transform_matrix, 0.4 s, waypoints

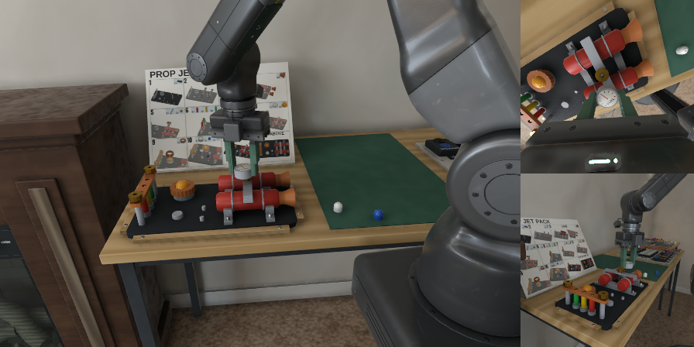R 412 280 915, 0 -1 -100, -43 -90 1, 39. Camera -235 312 1229, 89 -9 -45, -13 -99 -4
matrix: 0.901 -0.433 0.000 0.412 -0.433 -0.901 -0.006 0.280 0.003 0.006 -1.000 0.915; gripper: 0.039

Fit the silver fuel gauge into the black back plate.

matrix: 0.682 -0.731 -0.003 0.411 -0.731 -0.682 0.001 0.414 -0.003 0.002 -1.000 0.878; gripper: 0.029
